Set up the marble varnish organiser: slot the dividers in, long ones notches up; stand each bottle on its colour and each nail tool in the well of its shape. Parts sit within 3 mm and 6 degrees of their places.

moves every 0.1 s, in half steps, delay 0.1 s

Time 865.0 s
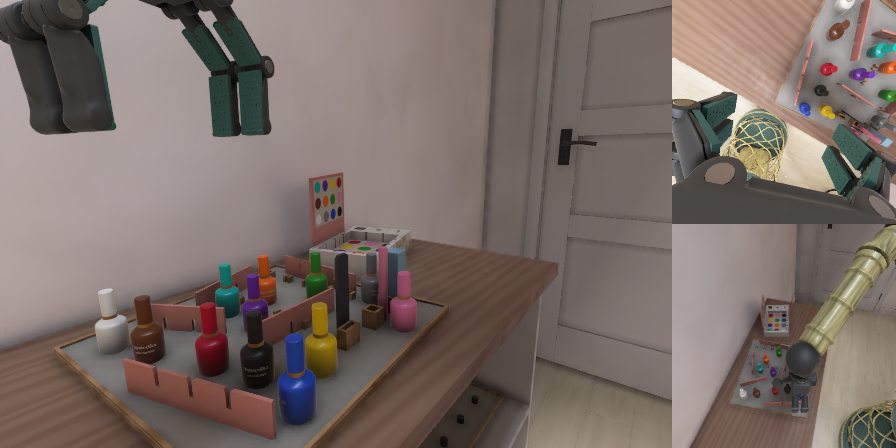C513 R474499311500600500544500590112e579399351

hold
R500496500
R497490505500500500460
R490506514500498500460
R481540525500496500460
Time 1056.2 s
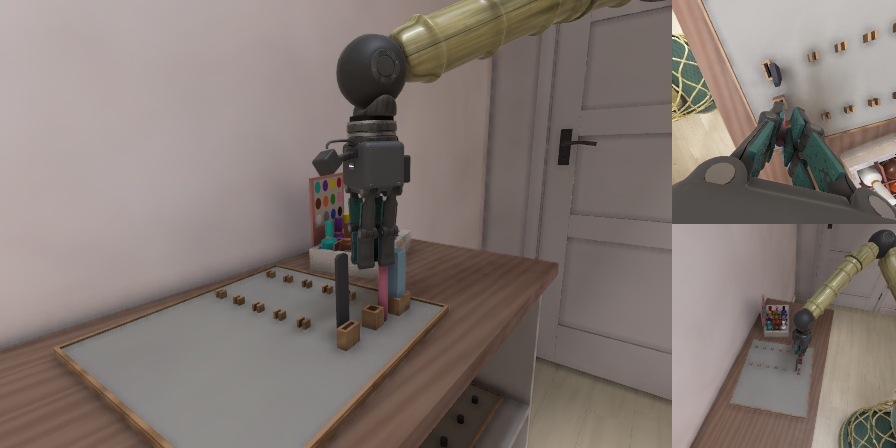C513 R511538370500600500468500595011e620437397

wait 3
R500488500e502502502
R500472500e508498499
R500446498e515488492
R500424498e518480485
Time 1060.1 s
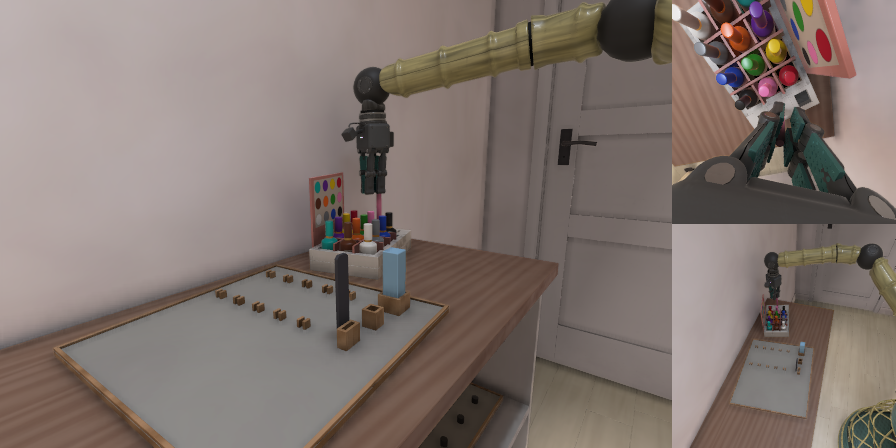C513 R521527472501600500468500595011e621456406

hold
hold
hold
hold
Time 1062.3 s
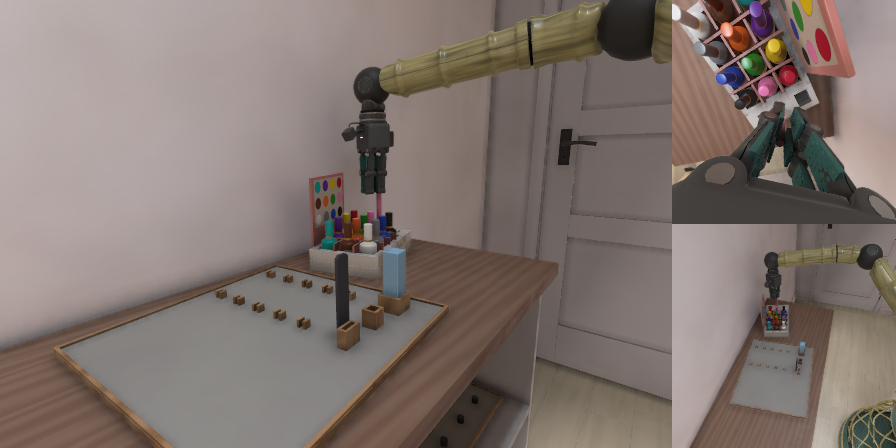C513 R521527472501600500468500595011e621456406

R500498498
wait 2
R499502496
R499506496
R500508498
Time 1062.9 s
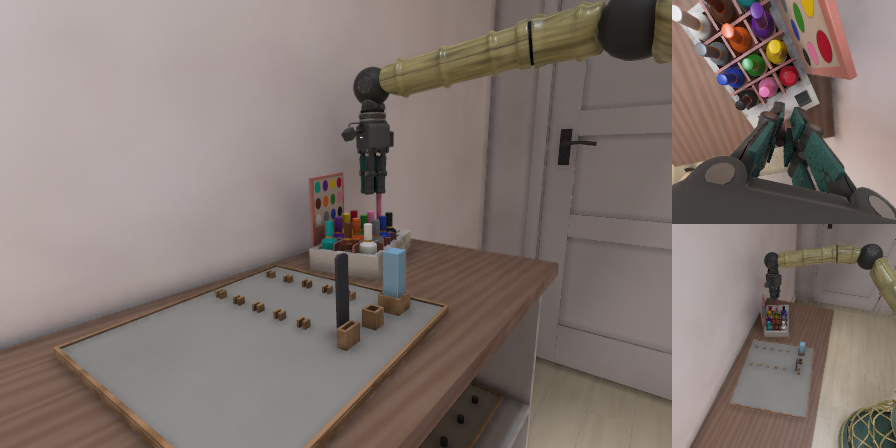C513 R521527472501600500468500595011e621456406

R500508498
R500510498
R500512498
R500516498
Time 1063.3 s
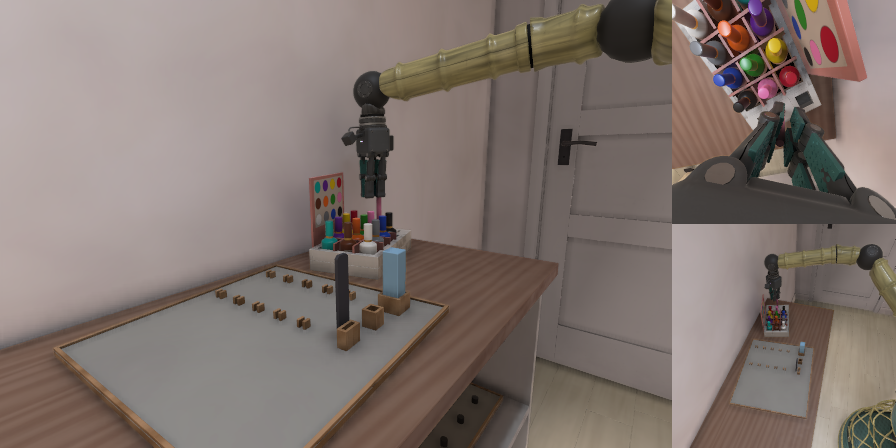C513 R521530472501600500468500595011e620457406

R500518498
R500518498
R500514498
R500508498
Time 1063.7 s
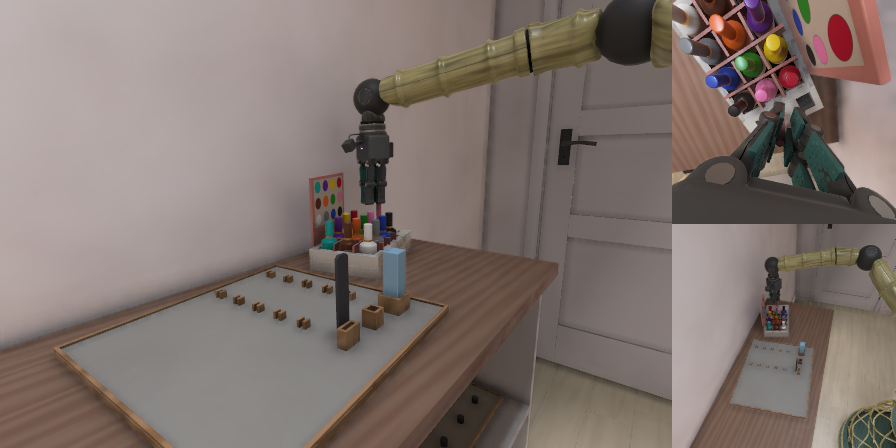C513 R521534472501600500468500595011e620458407

hold
hold
R500498498500500500514
hold
hold
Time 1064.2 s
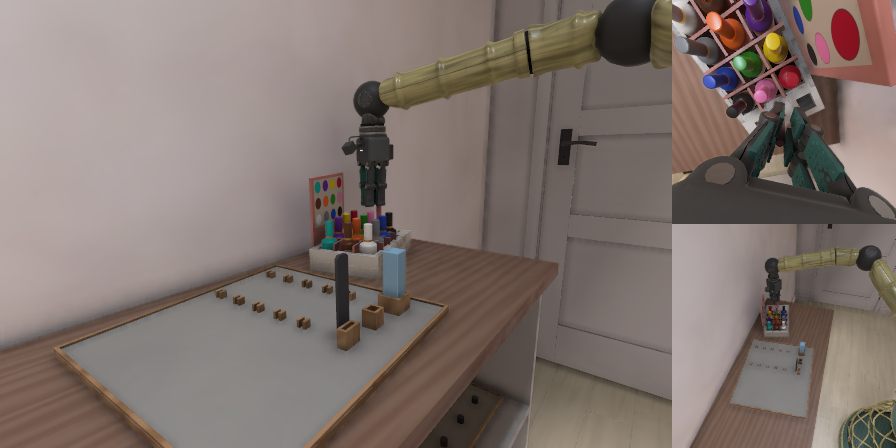C513 R521534472501600500468500595021e620458407

hold
hold
hold
R500484498
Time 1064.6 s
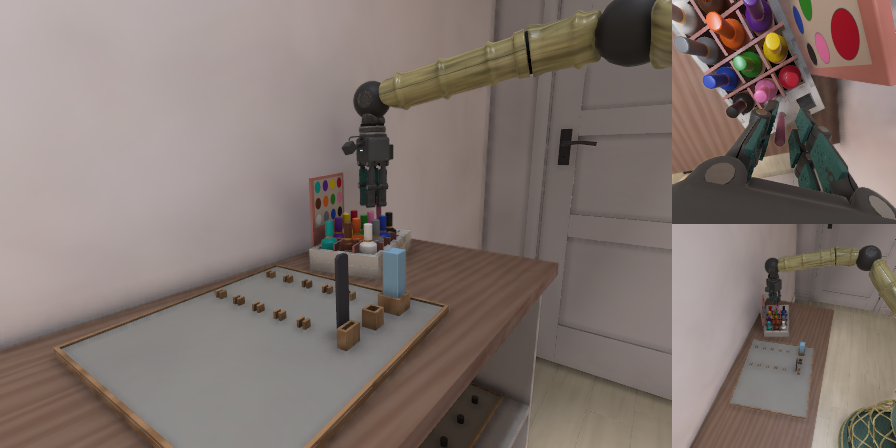C513 R521534472501600500468500595026e620458407

R500470498
R499456492
R497450480500498500495
R491458449500494500500e520488495
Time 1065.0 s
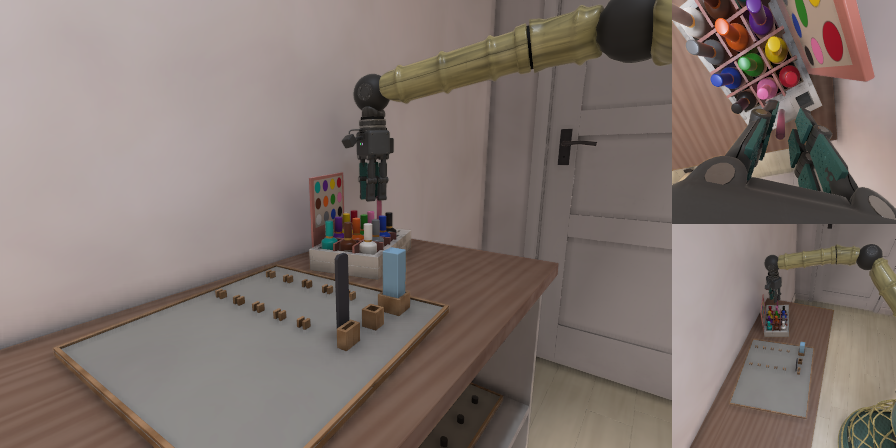C513 R521528472501600500468500595026e621455406

R484474417500490500500e528492496
R482486398500486500500e529490494
R483494389500484500500e525490494
R482498387500486498500e520492495
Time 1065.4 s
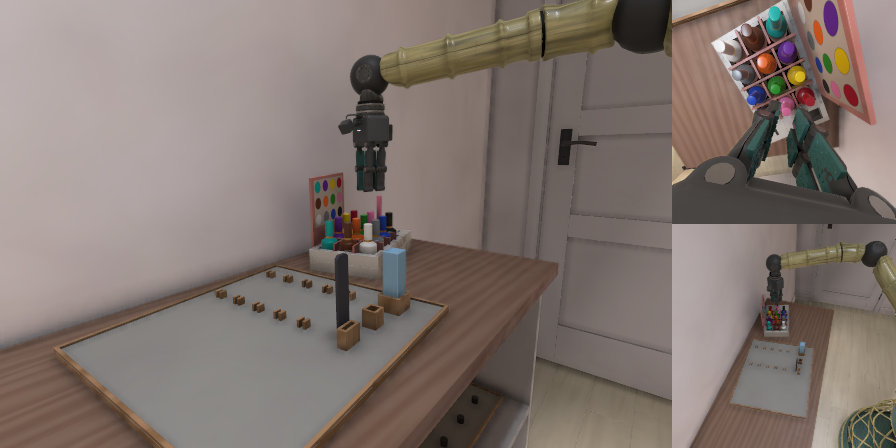C513 R517523454500600501460500592021e627452404

R482498387498486498500
R483498389498484500500
R483500389498484500500e505486493
R483500391498486500500e497488494
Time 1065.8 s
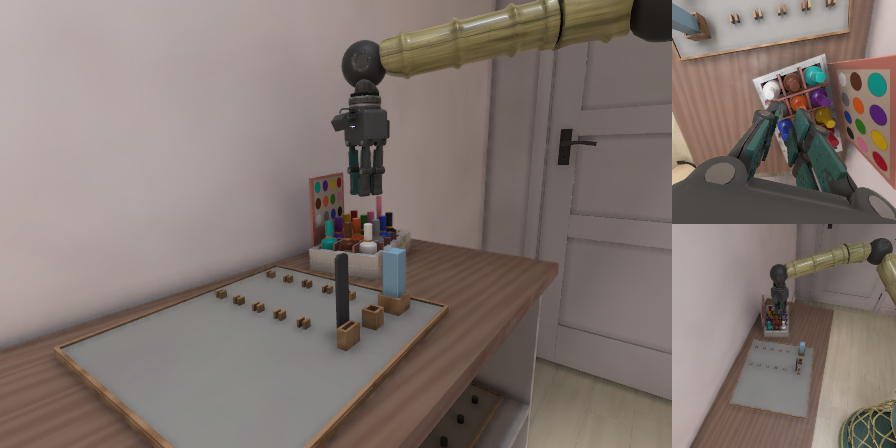C513 R513522430501600501450500586021e629449403

R480500388498486500500e491484493
R480498388498484500500e487480492
R480496388498484500500e481478491
R480498386498486500500e476476489
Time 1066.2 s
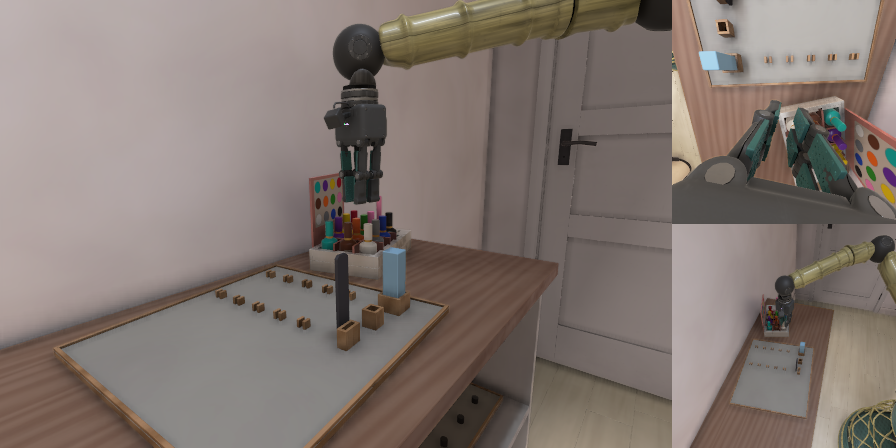C513 R508522403501600501439500579021e627444401

R480498386498486500500e472474488
R482498387498484500500e468472484
R481498390498484500500e463470483
R481500390498486500500e457470482
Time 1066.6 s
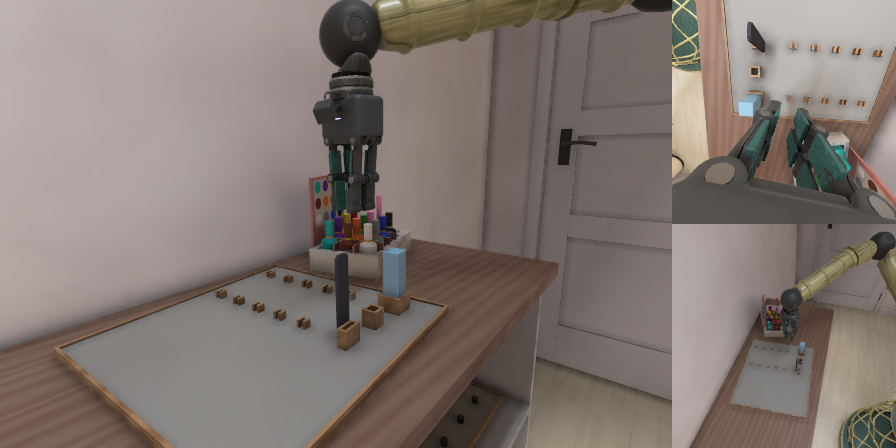C513 R504522382500600501432500573021e620438397

R481504394498486500500e453472482
R486512411498488500500e458480486
R489520433498492500500e464488491
R493524467e477500497
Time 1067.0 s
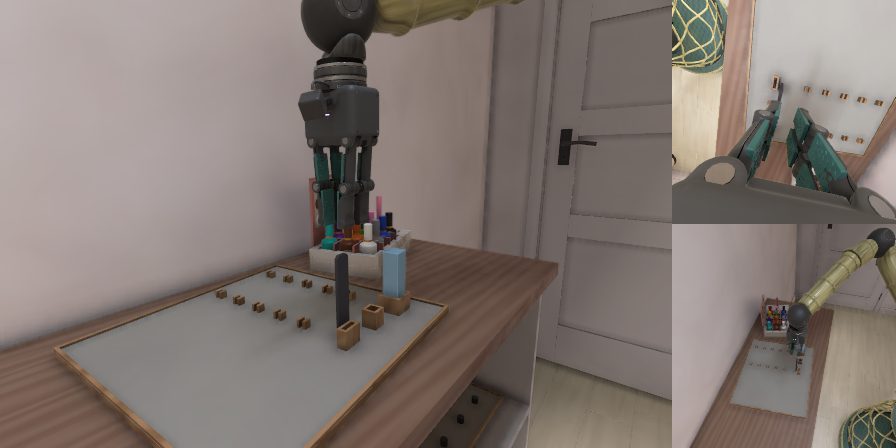C513 R501523362501600501425500566021e611433394

R497522490498498500500
R500514500
hold
hold
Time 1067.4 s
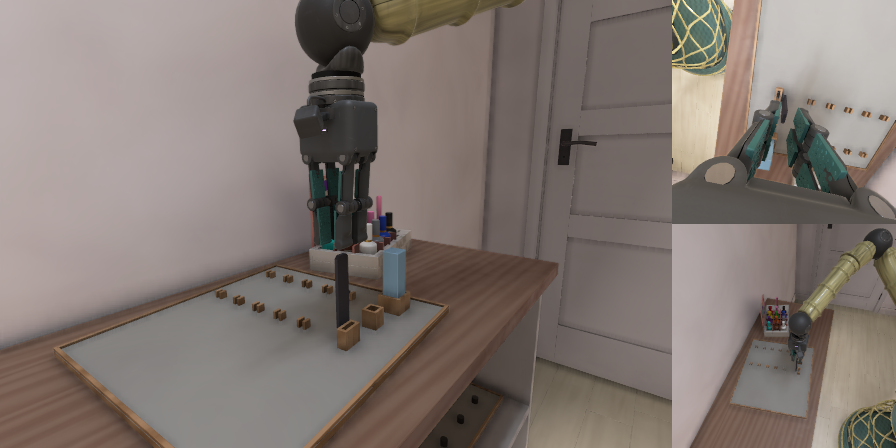C513 R500527359501600500424500565021e610433394

hold
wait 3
R500502500
hold
R500500500
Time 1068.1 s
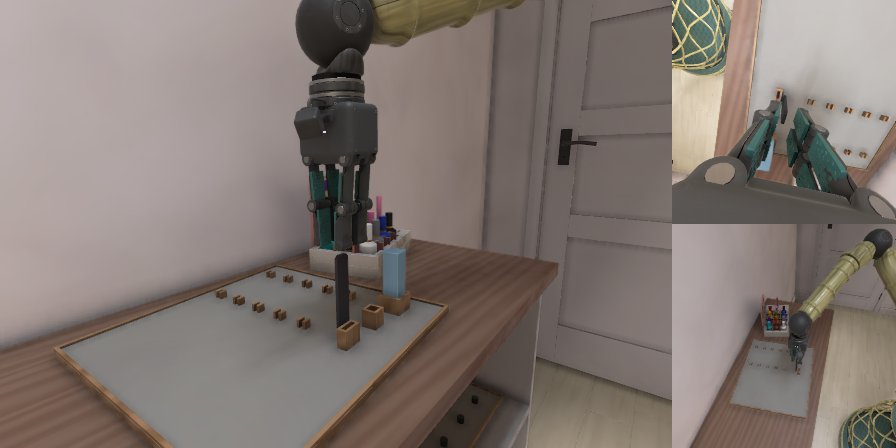C513 R500527359501600500424500565021e610434394

hold
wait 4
R500514498
R500528498
R498536500
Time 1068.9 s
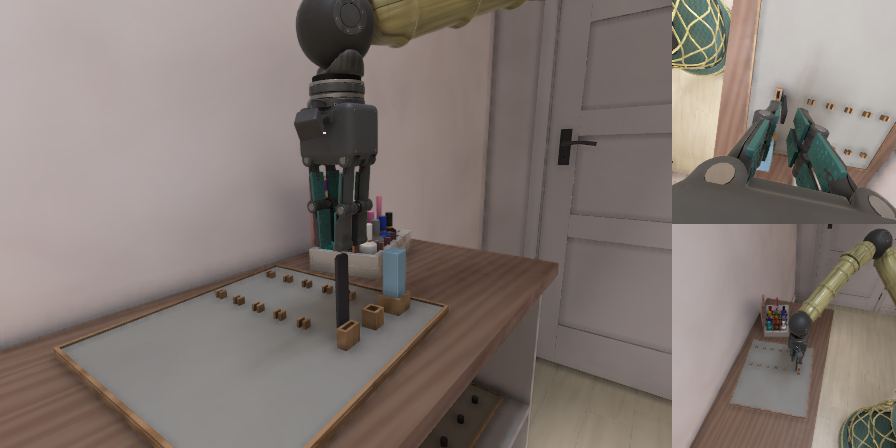C513 R500529359501600500424500565021e609434395

R500536500
R500530498
R500520498e495510507
hold
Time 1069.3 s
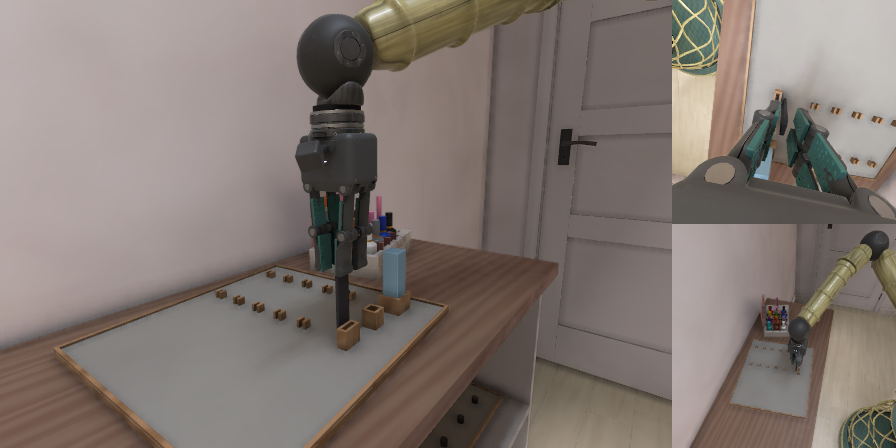C513 R500537359501600500424500565021e606436396

R500502500
hold
R500500498500500500480
hold
